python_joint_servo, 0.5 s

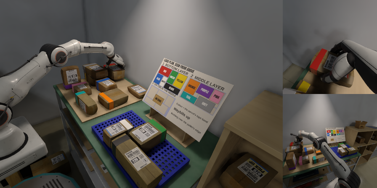R joints -13 58 44 1 42 11, 918 282 99, 4 43 -90, 99 -12 -1, 106, tips 22 4 177, 30 131 178, 6 131 178, -18 130 173, -39 142 149. Torso joints 476. Base. Camera 67 -735 625, 68 53 -51, 65 -76 8
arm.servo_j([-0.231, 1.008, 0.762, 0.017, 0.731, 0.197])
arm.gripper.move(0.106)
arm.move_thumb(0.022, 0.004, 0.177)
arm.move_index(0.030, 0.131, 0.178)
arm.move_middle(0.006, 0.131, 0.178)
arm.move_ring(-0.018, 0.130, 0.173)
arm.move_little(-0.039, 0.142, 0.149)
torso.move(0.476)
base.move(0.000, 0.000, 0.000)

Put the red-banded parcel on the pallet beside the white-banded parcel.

arm.servo_j([-0.227, 0.989, 0.773, 0.016, 0.743, 0.189])
arm.gripper.move(0.091)
arm.move_thumb(0.022, 0.021, 0.178)
arm.move_index(0.030, 0.122, 0.179)
arm.move_middle(0.006, 0.126, 0.178)
arm.move_ring(-0.018, 0.127, 0.173)
arm.move_little(-0.040, 0.144, 0.148)
